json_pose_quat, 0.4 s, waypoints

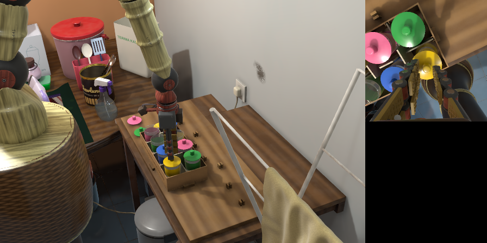R 470 60 154, 0 0 -100, -29 -96 0, 23. Base. Camera 253 -1132 1085, 18 81 -56, 97 -25 -5
{"arm": {"position": [0.470, 0.060, 0.154], "rotation": [0.001, -0.989, 0.147, 0.000], "gripper": 0.023}, "base": [0.000, 0.000, 0.000]}

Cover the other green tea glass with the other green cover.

{"arm": {"position": [0.458, 0.129, 0.189], "rotation": [0.003, -0.989, 0.146, 0.000], "gripper": 0.028}}
